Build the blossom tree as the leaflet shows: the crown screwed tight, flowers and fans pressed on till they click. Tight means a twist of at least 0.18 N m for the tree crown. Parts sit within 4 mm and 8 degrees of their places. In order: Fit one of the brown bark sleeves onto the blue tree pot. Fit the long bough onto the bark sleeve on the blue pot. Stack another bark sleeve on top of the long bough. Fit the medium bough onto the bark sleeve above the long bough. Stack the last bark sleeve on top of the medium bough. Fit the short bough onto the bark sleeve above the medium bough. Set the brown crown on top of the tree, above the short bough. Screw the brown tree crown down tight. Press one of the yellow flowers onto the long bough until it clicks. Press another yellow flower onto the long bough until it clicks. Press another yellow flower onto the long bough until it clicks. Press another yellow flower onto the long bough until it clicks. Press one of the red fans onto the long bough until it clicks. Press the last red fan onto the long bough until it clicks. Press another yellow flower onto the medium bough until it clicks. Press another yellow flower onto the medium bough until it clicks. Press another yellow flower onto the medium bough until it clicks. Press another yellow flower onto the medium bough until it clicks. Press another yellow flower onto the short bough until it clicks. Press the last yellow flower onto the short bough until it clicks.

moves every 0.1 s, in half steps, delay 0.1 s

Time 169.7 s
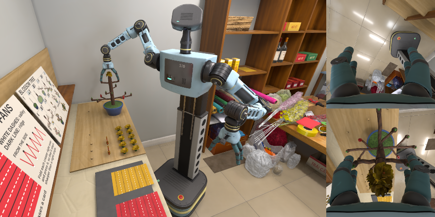C528 R396608577500600500596500530112t519434631i519566631m481566631r481434631e463517584 L574635397500600500424500565112t519566631i519434631m481434631r481566631e629602446

R500512500e490498493
R500510500
R502508499
R502506499
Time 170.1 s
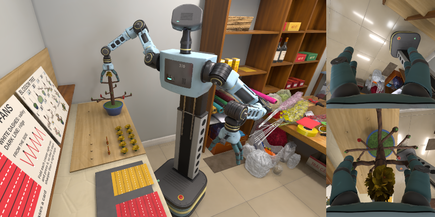C528 R396610577500600500595500530112t519434631i519566631m481566631r481434631e462517583 L574635397500600500424500565112t519566631i519434631m481434631r481566631e629602446

R503506501
hold
hold
hold
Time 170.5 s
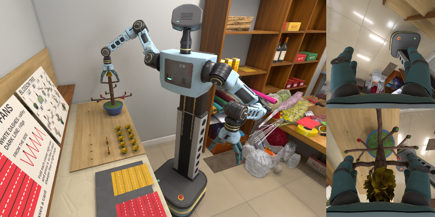C528 R396611577500600500596500530112t519434631i519566631m481566631r481434631e461517583 L574635397500600500424500565112t519566631i519434631m481434631r481566631e629602446

hold
R501498497500498500500
R501498497500494500500
R501500497500490500500
R503500497500488500500
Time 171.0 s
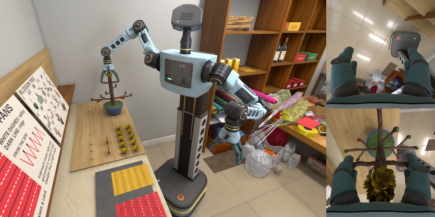C528 R396611577500600500595500531112t519434631i519566631m481566631r481434631e461517583 L574635397500600500424500565112t519566631i519434631m481434631r481566631e629602446

R501500497500488500500
R502500499500490500500
R502500499500490500500
R502500499500492500500
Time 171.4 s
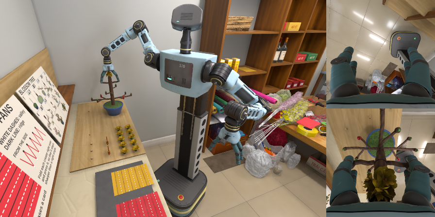C528 R396611577500600500593500538112t519434631i519566631m481566631r481434631e461517583 L574635397500600500424500565112t519566631i519434631m481434631r481566631e629602446

R502498499500492500500
R502498499500492500500t499500499
R502498499500492500500
R502500499500492500500
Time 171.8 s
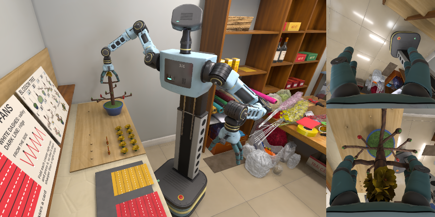C528 R396611577500600500591500541112t519434631i519566631m481566631r481434631e462518584 L574635397500600500424500565112t519566631i519434631m481434631r481566631e629602446

hold
R502498499t498499500
hold
hold
R502498499500496500500
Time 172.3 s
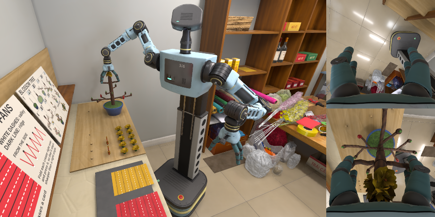C528 R396611577500600500590500543112t519434631i519566631m481566631r481434631e462518584 L574635397500600500424500565112t519566631i519434631m481434631r481566631e629602446

R502498499500492500500
hold
R502498499500490500500
R501498497500490500500
R501498497500490500500
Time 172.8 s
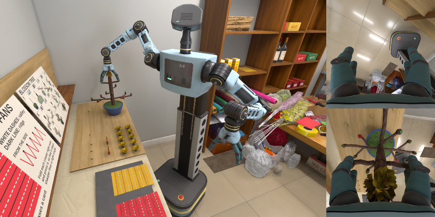C528 R396611577500600500589499545112t519434631i519566631m481566631r481434631e462518584 L574635397500600500424500565112t519566631i519434631m481434631r481566631e629602446

hold
hold
Rt498499500m500501500
hold
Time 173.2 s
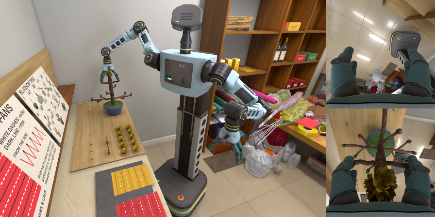C528 R396611577500600500588499548112t519434631i519566631m481566631r481434631e462518584 L574635397500600500424500565112t519566631i519434631m481434631r481566631e629602446

hold
R502498499500502500500t500512500i500488500m500488500r500512500
R502496499500508500500
R504480498500510500500t500511500i500489500r500511500
R502460499500508500500t500510499i500490499m500490499r500511499
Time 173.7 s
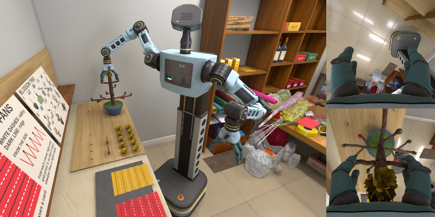C528 R396611577501600500588499547099t518443632i519558632m481558632r481442632e462518584 L574635397500600500424500565112t519566631i519434631m481434631r481566631e629602446

R502428499t500511500i500490500m500489500r500511500
R502402499t500511500i500489500m500489500r500511500
R503378497500496500500t500511500i500489500m500489500r500512500e543490508
R507372490500490500500t500511500i500489500m500489500r500512500e542510525
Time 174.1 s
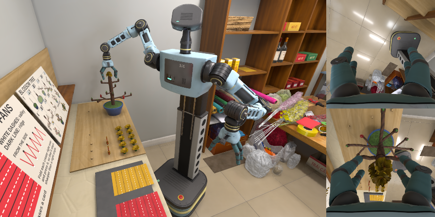C528 R396601576500600500590500543075t518456631i519546631m481547631r481454631e465515583 L574635397500600500424500565112t519566631i519434631m481434631r481566631e629602446

R518396462500482500500t500511500i500489500m500489500r500512500e536532541
R529434433500472500500t500505500i500490500m500489500r500505500e522544545
R537490410500464500500t500504500i500495500m500495500r500505500e506540534
R539534400499460498500i500499500m500499500r500502500
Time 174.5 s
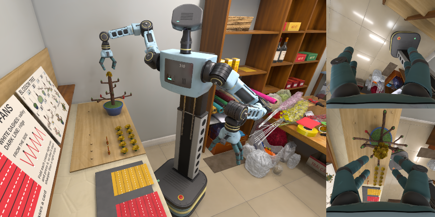C528 R398583571500600501586500551050t518468631i519534632m481534631r481466631e472518588 L574635397500600500424500565112t519566631i519434631m481434631r481566631e629602446

R538566403499456498500t500513497i500483496m500484496r500519496
R536580408499456498500t500501499i500498499m500498499r500502499
R533584416497454499500t500498500r500499500
R532586423497452499500i500506501m500505501
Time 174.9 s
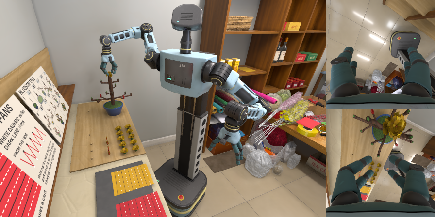C528 R404591555500600501571499570032t518476630i519524630m481525630r481477630e470522591 L574635397500600500424500565112t519566631i519434631m481434631r481566631e629602446

R530586428498452501500m500503501
R529588431498452501500
R529588433498452501500e445516485
R528588435498452501500
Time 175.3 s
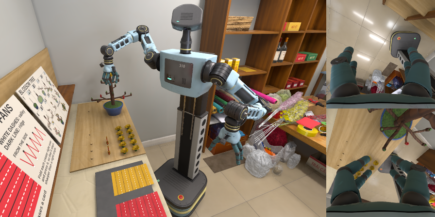C528 R409606543500600501550499587044t518470631i519530631m481530631r481470631e463525590 L574635397500600500424500565112t519566631i519434631m481434631r481566631e629602446

R527588436498452501500
R526590439498452501500
R526592439498452501500
R526594440498452501500
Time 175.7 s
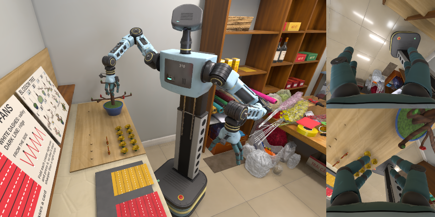C528 R413621532500600501524499597044t518470631i519530631m481530631r481470631e451530587 L574635397500600500424500565112t519566631i519434631m481434631r481566631e629602446

R526598440498454501500
R524600441498454501500
R524606439498456501500
R524610441498456501500
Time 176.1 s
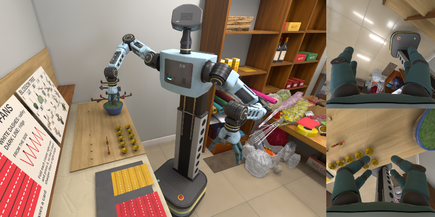C528 R417637522500600500497500600044t518470631i519530631m481530631r481470631e439542583 L574635397500600500424500565112t519566631i519434631m481434631r481566631e629602446

R523618444500458500500
R521622449501462502500
R516614462499470503500
R511596475499478503500
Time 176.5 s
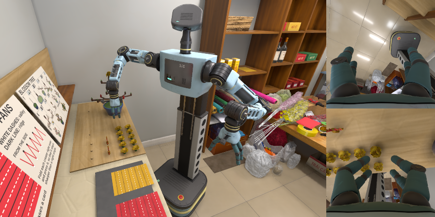C528 R420656512501600500472500596044t518470631i519530631m481530631r481470631e430563577 L574635397500600500424500565112t519566631i519434631m481434631r481566631e629602446

R509564490
hold
hold
hold
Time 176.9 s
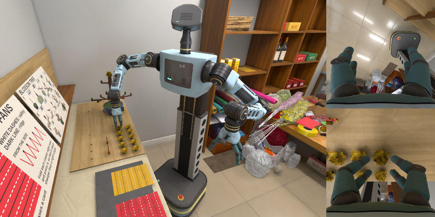C528 R422669509500600500463500593044t518470631i519530631m481530631r481470631e429575574 L574635397500600500424500565112t519566631i519434631m481434631r481566631e629602446

hold
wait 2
R499498503
hold
hold
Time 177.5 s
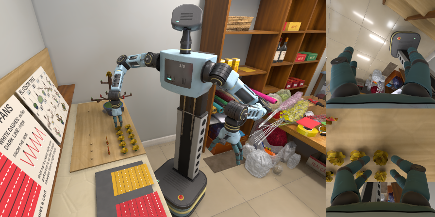C528 R422669509500600500463500593044t518470631i519530631m481530631r481470631e429575574 L574635397500600500424500565112t519566631i519434631m481434631r481566631e629602446

hold
R499516498t500505500i500495500m500495500r500505500
R499534498
R499546498499502498500t500505500i500495500m500495500
R500546500t500505500i500495500m500495500r500505500
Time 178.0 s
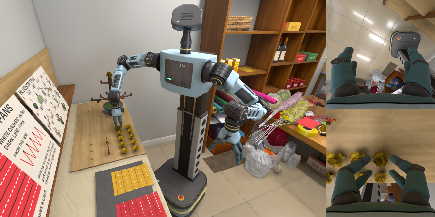C528 R421671509500600500463500593037t518473631i519527631m481527631r481473631e430577573 L574635397500600500424500565112t519566631i519434631m481434631r481566631e629602446

R500536500t500505500i500495500m500495500r500505500
R502524499t500505500i500495500m500495500r500505500
R502512499t500505500i500495500m500495500r500505500
Rt500505500i500495500m500495500r500505500
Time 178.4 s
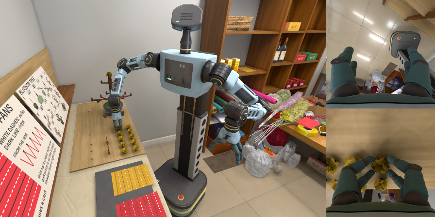C528 R421678508501600500464500593026t518479631i519522631m481522631r481478631e430581572 L574635397500600500424500565112t519566631i519434631m481434631r481566631e629602446

R501502502t500505500i500495500m500495500r500505500
Rt500501500i500499500m500499500r500501500
Rt500504499i500493498m500493498r500506498
Rt500508497i500486495m500486495r500513495
Rt500512495i500482493m500481492r500518493
Rm500483493r500517493
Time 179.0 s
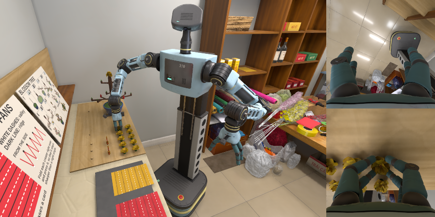C528 R421679508500600500464500593017t519483631i519517631m481517631r481483631e430582572 L574635397500600500424500565112t519566631i519434631m481434631r481566631e629602446

hold
Rt500510496
R501492502
R501478502
R509460511500496500500
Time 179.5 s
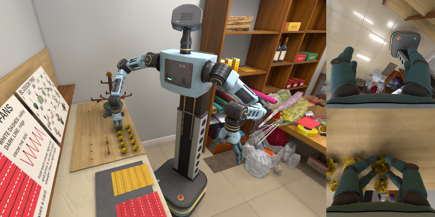C528 R421679508500600500464500593016t519484630i519517631m481517631r481484630e430582572 L574635397500600500424500565112t519566631i519434631m481434631r481566631e629602446

R522444530500490500500
R536436556500482500500
R546434580500474500500
R551436596500466500500
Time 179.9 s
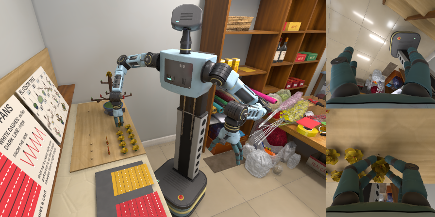C528 R424671512500600500460500592016t519485630i519517631m481517631r481484630e430573575 L574635397500600500424500565112t519566631i519434631m481434631r481566631e629602446

R550440605502462499500
R545444607501460497500e534356513
R538446606501458497500e544366505
R529450605501456497500e548372494
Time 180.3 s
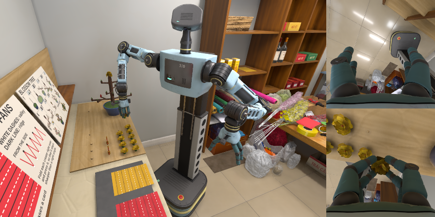C528 R432661528499600500442500582016t519485630i519517631m481517631r481484630e433549579 L574635397500600500424500565112t519566631i519434631m481434631r481566631e629602446

R522452606502456499500
R518452606502454499500
R513454605502454499500
R506456604500454500500
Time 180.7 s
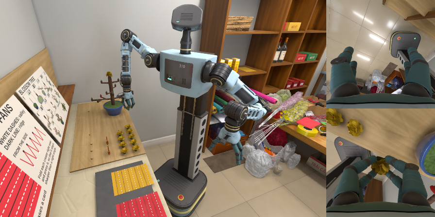C528 R436653546500600500424500564016t519485630i519517631m481517631r481484630e441528577 L574635397500600500424500565112t519566631i519434631m481434631r481566631e629602446

R499456603500456500500
R493456604500456500500
R487456604502456499500
R480458605502454499500e471484414
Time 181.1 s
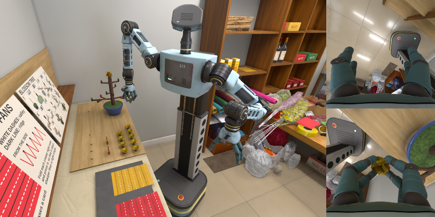C528 R437645563499600499410500543016t519485630i519517631m481517631r481484630e444514565 L574635397500600500424500565112t519566631i519434631m481434631r481566631e629602446

R474460605502456499500e478498449
R467460608502456499500
R462462613502458499500
R451464613502460499500
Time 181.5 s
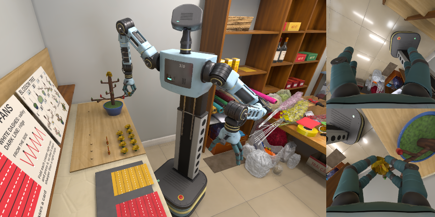C528 R433638580500600500402500518016t519485630i519517631m481517631r481484630e440513553 L574635397500600500424500565112t519566631i519434631m481434631r481566631e629602446

R440468612500464500500
R437482595500470500500
R443500569500476500500t499509497i501483493m501483493r501516494
R459512540503484501500
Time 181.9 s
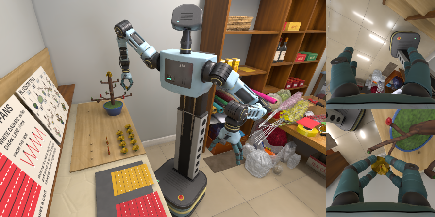C528 R424633598500600499400500496016t519485630i519517631m481517631r481484630e436517555 L574635397500600500424500565112t519566631i519434631m481434631r481566631e629602446

R477512517
hold
hold
hold
